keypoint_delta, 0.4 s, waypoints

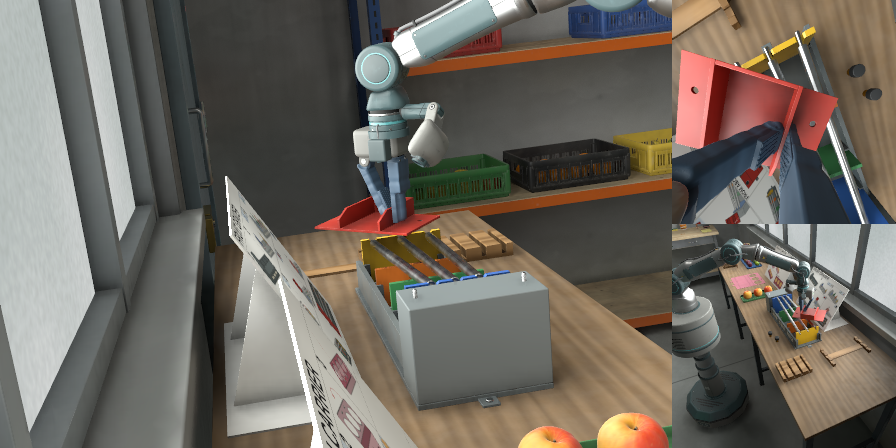R 66 332 1348, 0 100 0, 83 1 -56, 3. Base. Camera 1343, -3 24 97, 99 11 0

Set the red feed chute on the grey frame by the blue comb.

R504487457507501503490501498 B500500500
